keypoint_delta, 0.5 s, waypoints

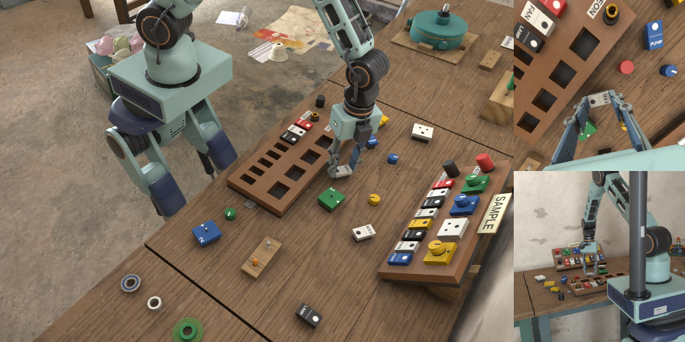R 227 730 690, 0 100 0, 95 0 30, 45. Base. Camera 777, 1 74 68, 100 -2 0

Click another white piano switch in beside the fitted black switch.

R440452533541500468461500528 B500500500
